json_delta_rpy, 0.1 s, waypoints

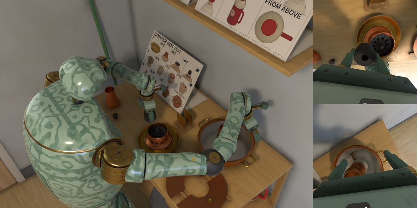R 670 -286 196, 33 -10 -94, -28 -96 0, 110. L 407 103 142, 0 0 -100, -34 -94 0, 55. Base. Camera -120 -834 1309, 36 60 -72, 81 -58 -7

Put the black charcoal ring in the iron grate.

{"right": {"position": {"x": -0.7, "y": -0.1, "z": -0.5}}, "left": {"position": {"x": -4.1, "y": -59.7, "z": 6.9}, "rotation": {"roll": -0.4, "pitch": 0.3, "yaw": 0.0}, "grip": 0.43}, "base": {"forward": -0.3, "left": 0.3, "turn_left": 0.0}}
